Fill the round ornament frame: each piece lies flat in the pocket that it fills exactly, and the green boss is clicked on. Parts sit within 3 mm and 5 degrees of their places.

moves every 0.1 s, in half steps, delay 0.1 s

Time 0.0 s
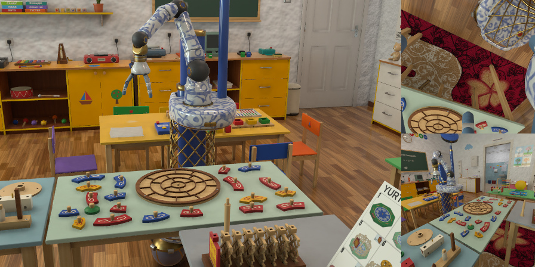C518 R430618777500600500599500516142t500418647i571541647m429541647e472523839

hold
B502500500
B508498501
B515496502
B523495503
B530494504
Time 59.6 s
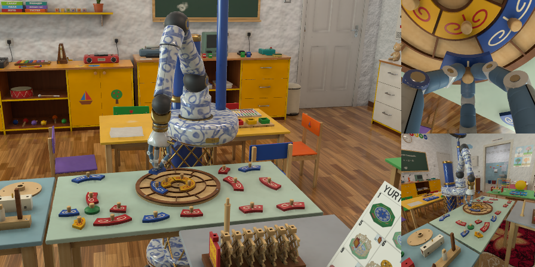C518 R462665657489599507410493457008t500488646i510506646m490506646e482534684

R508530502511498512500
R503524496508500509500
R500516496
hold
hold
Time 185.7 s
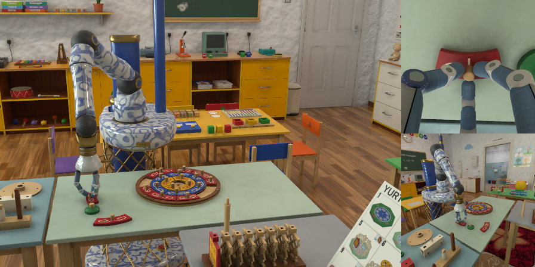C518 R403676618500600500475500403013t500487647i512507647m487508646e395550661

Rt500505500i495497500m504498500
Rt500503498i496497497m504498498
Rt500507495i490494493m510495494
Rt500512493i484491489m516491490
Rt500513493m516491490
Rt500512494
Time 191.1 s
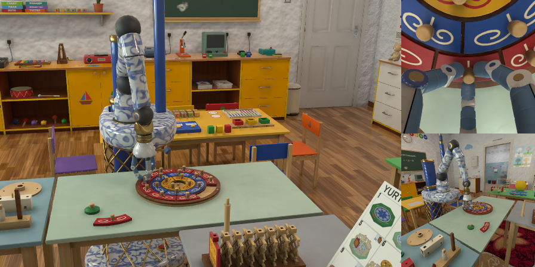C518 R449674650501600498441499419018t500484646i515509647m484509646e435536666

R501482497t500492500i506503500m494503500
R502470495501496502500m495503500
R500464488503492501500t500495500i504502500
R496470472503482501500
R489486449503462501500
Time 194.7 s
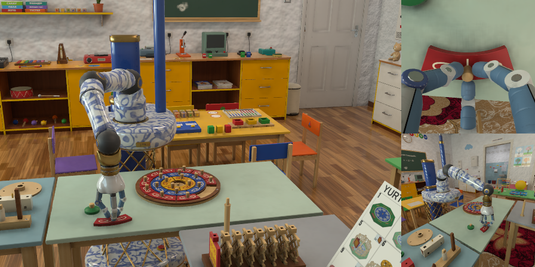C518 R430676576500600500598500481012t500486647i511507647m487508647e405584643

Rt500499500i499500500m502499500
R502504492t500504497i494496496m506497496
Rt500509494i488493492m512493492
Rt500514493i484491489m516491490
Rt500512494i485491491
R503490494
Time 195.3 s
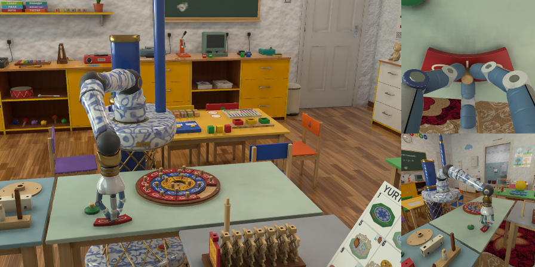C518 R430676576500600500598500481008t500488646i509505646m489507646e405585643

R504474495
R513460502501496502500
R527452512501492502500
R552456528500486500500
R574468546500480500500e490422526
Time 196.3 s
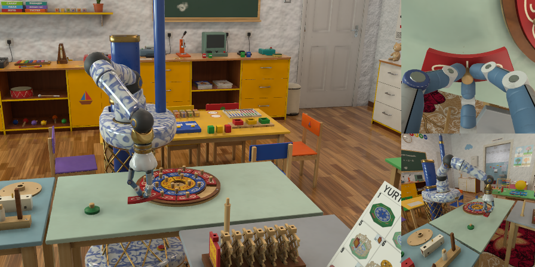C518 R460663597500600499599500510008t500488646i509505646m489507646e413566646

R609502572502472499500e541462511
R609504572502470499500e547466510
R609504572502470499500e553470512
R609502572498470497500e551472513
R605502569496472493500
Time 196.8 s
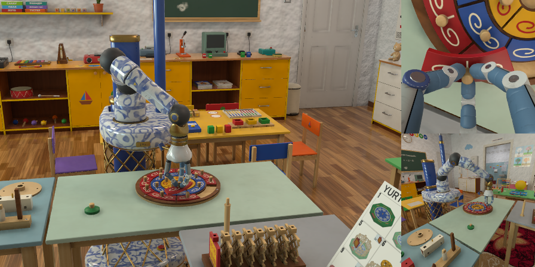C518 R492663620501600499592500539008t500488646i509505646m489507646e428563646

R592504561494476490500m514490491
R573510548494482485500
R549520530493488483500
R526530513493494483500
R511530503494498485500
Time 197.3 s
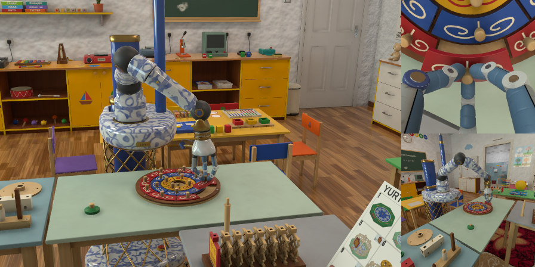C518 R508666631512599494585493553008t500488646i509505646m488506646e435562647

R504524500496498489500
R503514498
hold
hold
hold
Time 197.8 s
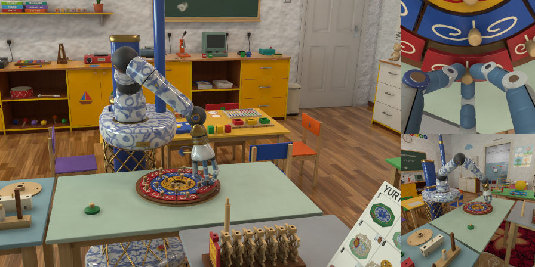C518 R509670632518598491584489554008t500488646i509505646m488506646e434563647

hold
hold
R503502498
hold
hold
R503504496
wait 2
R503506496499500503500
R504512495
R504516495
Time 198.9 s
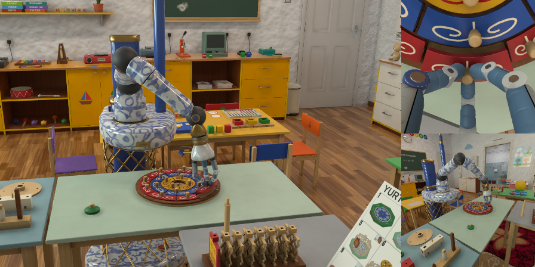C518 R509670632517598491584490554008t500488646i509505646m488506646e435563647

R504514495
R503510496e498484508
R501508497501500502500
R501506497504500507500
R504506495506500515500
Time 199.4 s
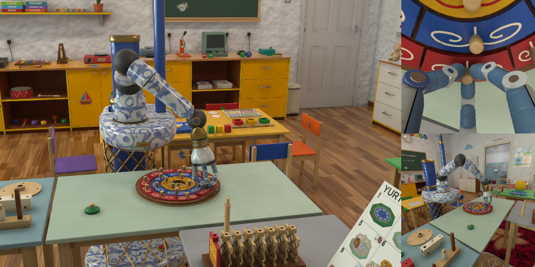C518 R508673632515599492584492554008t500488646i509505646m488506646e436565646

R510512494511500524500
R514514492516500528500
R510510494511500519500
R507506496
hold
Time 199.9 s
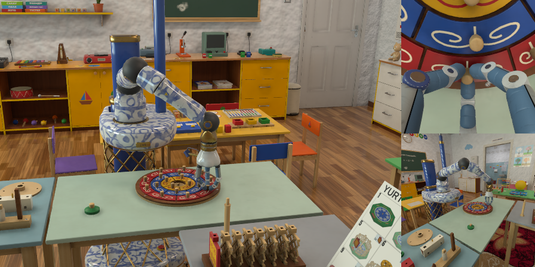C518 R509674632499600501585501553008t500488646i509505646m488506646e444572645

hold
Rt500506497i493495496m508495496
R504504495t500501500i499500500m501500500
Rt500499500i501500500m499500500
R503504496t500499500i501501500m498501500
Rt500498499i501501499
Rt500497500i502501500m498501500
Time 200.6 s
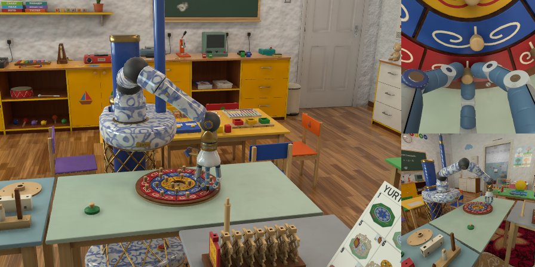C518 R509674631499600501585501553013t500485646i511507646m486508646e444572646

Ri502501500
R505500497i503501500m498501500
R505486497t500493500i508505500m493504500
R503472496t500491500i509505500m493504500
R497466495500502500500i508505500m494504500
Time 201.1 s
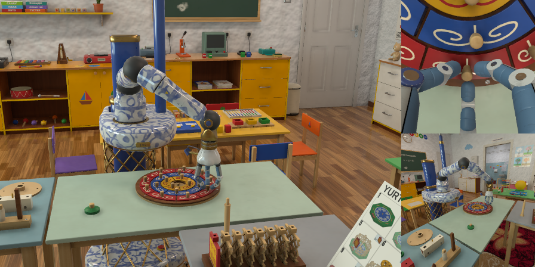C518 R509670631499600500585501553030t500476646i520511646m480511646e443569646

R486470492499506498500
R462482482499516498500
R439494473500524500500e440456508
R412502462500534500500
R395504456500540500500
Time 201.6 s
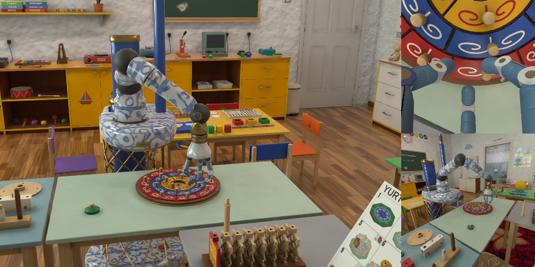C518 R496666626500600499593500538036t500474646i523513646m478513646e432563647

R385502455500544500500
R382502454501544502500e415456525
R385504455503542501500
R386504452501542502500
R386502452501544502500
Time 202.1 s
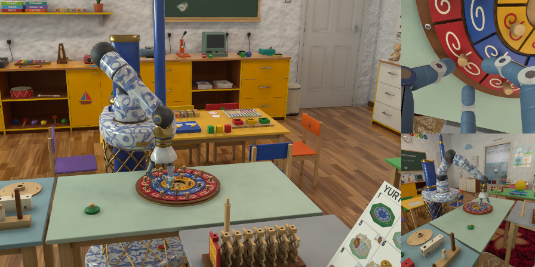C518 R460666613500600500600500494036t500474646i523513646m478513646e412558650

R384502453500544500500
R384502453500542500500e433474535
R382502454499544503500e435480535
R386504452499544503500
R388504453500542500500
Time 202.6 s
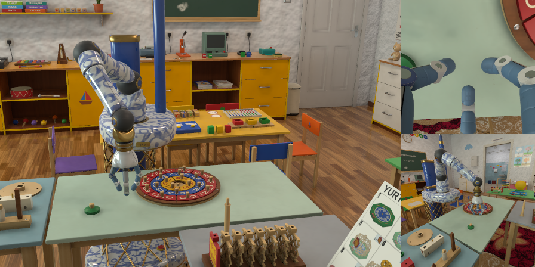C518 R428666602500600500589500454036t500474646i523513646m478513646e396559654

R395508456500538500500
R409510461498534501500
R437512474499524503500
R462510482499514503500
R484506488
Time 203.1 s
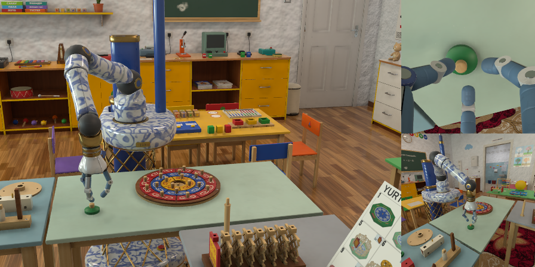C518 R410668595500600500576500435036t500474646i523513646m478513646e389563655

R496504493500502500500
hold
hold
R502510495t500502500i499499500m501499500
R502520495t500504500i497498500m503498500
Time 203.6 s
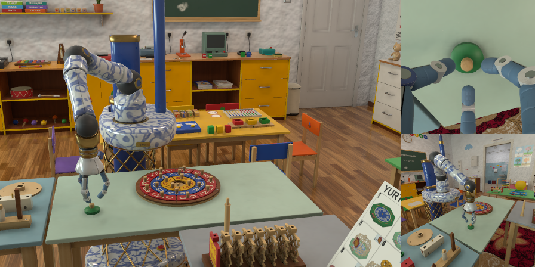C518 R409669595500600500576500435036t500475646i523513646m478513646e389563655

R502526495
R502530495t500504500i497498500m503498500
R500526496t500504500i497498500m503498500e485488513
R500520496i497498500m503498500e484484516
R502512495t500504500i496498500m503498500e488478516
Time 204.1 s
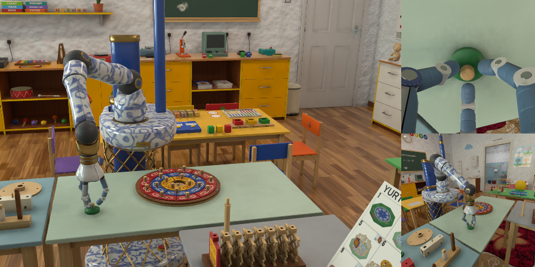C518 R409675595500600500576500435024t500481646i518510646m483510646e388567654

R503508496t500504500m503498500e489474518
Ri496498500m504498500
Rt500504500i496498500
R502502495t500504500m504498500
Rt500499500i496498500m499500500
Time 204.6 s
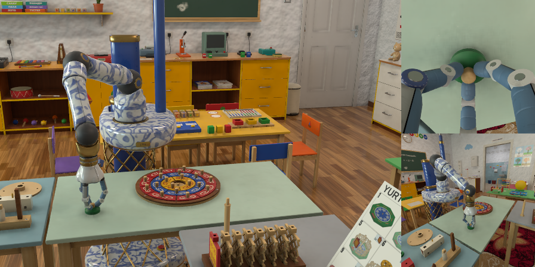C518 R409675595500600500576500435015t500486647i514508647m486509647e388568653

Rt500502499i496498498m504497498
Rt500507496i490494494m510494494
Rt500512494i488493492m515492492
R499504494t500509496i491495495m511494494
hold
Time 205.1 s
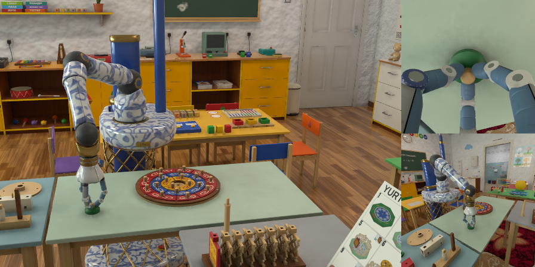C518 R409675595500600500576500435012t500486646i512507646m487507646e388568653

hold
R503502496i491494495
hold
R503496496
R502484495
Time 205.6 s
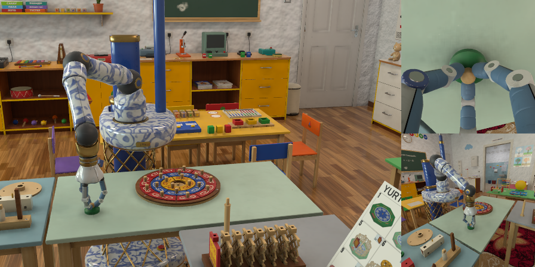C518 R409675595500600500576500435013t500486646i512507646m487507646e388568653

R506468499
R517454506
R537454521500498500500
R557462537
R577476551500498500500e519428538
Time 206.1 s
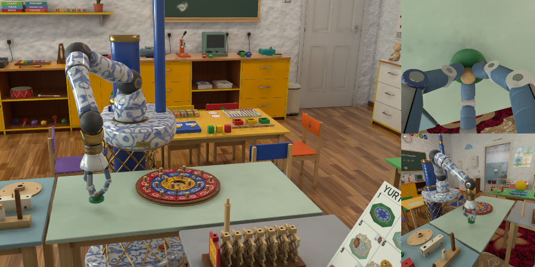C518 R418663601500600499576500435013t500486646i512507646m487507646e391557657

R593490563500496500500m511493494e528434533
R599500566502494499500t500510495i489493494m513492493
R602504567t500511495i488492493
R603504568502496499500t500512494i487492492m515491491
R601502569502496499500
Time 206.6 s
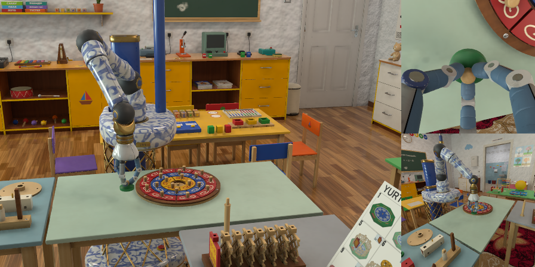C518 R444663620500600499579500439012t500487646i512507646m487507646e404547659

R601502569502496499500e556456521
R602502567502496499500e556462519
R602502567502494499500e562464520
R599504566e565468521
R592506561503496501500e562474520
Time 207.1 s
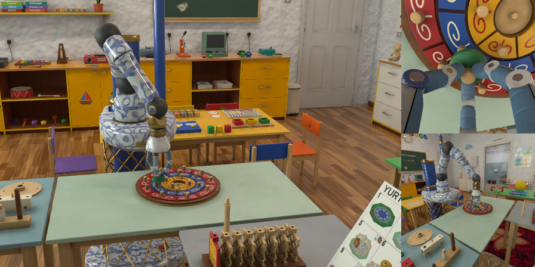C518 R471663639500600500581500442012t500487646i512507646m487507646e421542659

R577506551e555478520
R556514535502498499500e542484518
R536528519e531492510
R517534506e521496504
R508530502
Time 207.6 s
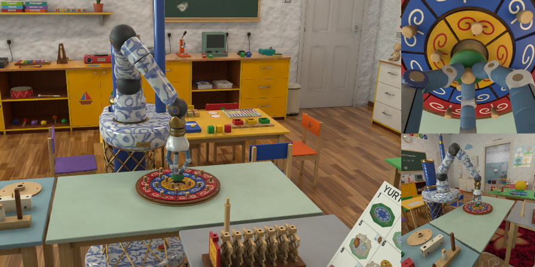C518 R481668647500600501582501443012t500487646i512507646m487507646e432545658

R503520498
R503512498
hold
R503502496
hold
hold
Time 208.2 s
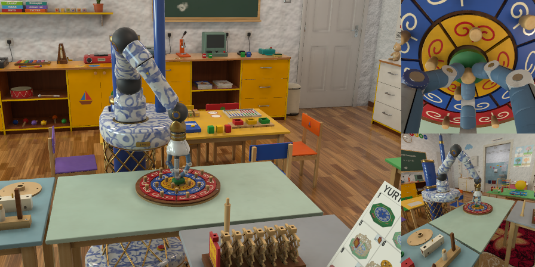C518 R481670647500600501582500443012t500487646i512507646m487507646e433546657

hold
R505502497
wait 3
R503504496
R502506495
R503506496
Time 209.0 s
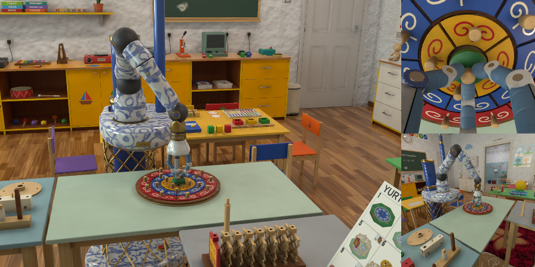C518 R481671647500600501582500443012t500487646i512507646m487507646e433547656

R503506496
R503508496
R503510496
R503512498
R503514498
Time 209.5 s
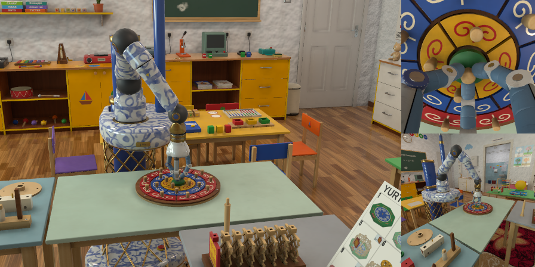C518 R481672647500600501582500443012t500487646i512507646m487507646e434547656

hold
hold
hold
R503508498
R503512498
R503512496
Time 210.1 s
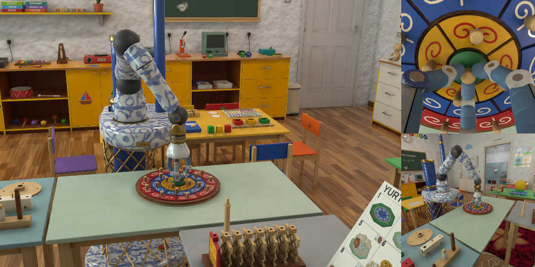C518 R481674647500600501582500443012t500487646i512507645m487507646e435548655

R503516496
R503520496
R503522498i486492492
hold
hold
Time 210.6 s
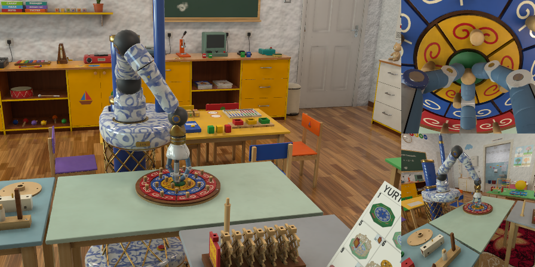C518 R481674647500600500582500443012t500487645i512507645m487507645e435549655

R503518496
R503512496
R503506498
R503502498
R503500498
R503498498
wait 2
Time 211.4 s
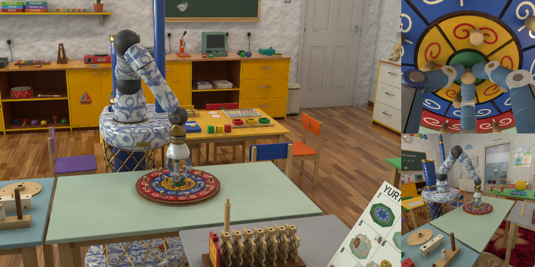C518 R481674647500600501582500443014t500486646i513508646m486508646e435548656

R503500496t500508496i489493494m512493494
R503502496t500503499i496498498m504498498
Rt500499500i501500500m499500500
Rt500499500i501501500m499501500
Rt500498500i501501500m498501500
Rt500498500i502501500
Rt500498500m498501500
R503498498t500497500i503501500m497501500
R503488498t500494500i505503500m496502500
R503472498500498500500t500494500i505503500m496502500
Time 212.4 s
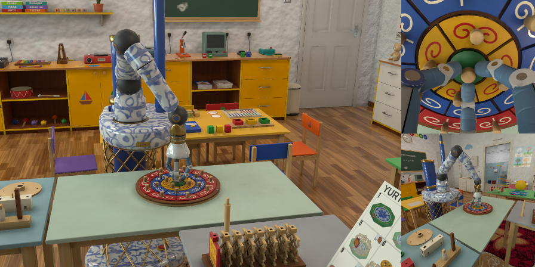C518 R481672647500600501582500443024t500481646i517510646m482510646e434547656

R503454498
R506438503498498501500
R514430517498492501500e479438556
R526428538500486500500
R537432562503478501500
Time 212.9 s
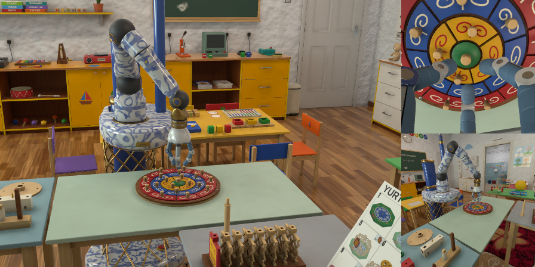C518 R483655651500600499585499448031t500476646i520512646m480512646e429537664

R548440581503472501500
R555458593501468502500
R556476595501466502500
R551492586502470499500
R541500569502476499500
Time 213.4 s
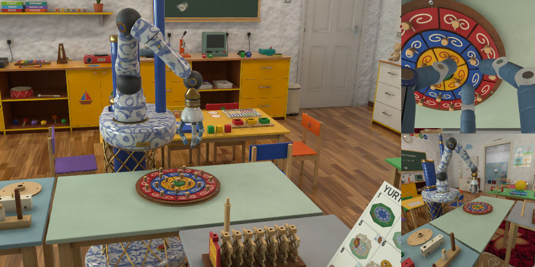C518 R496644675499600499596500474031t500476646i520512646m480512646e437529674

R528502546502484499500
R519502526503490501500
R510502510
hold
hold
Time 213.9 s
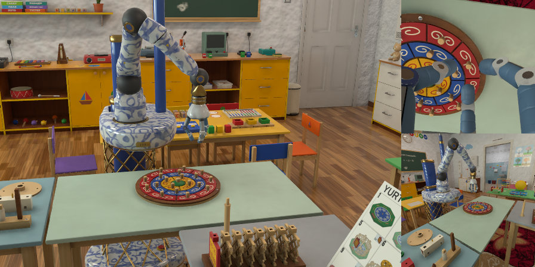C518 R500644682499600500598501482031t500476646i520512646m480512646e440530675

hold
hold
hold
R506504499
hold
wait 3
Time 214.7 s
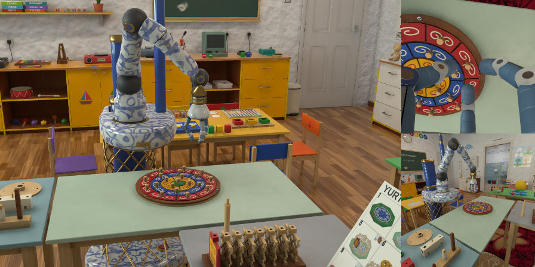C518 R500644683499600500598501482031t500476646i520512646m480512646e440530675

hold
hold
hold
hold
hold
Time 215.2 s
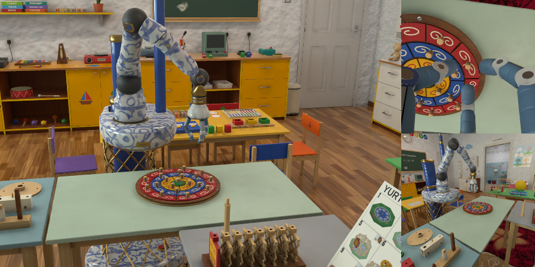C518 R500644683499600500598501482031t500476646i520512646m480512646e440530675

done
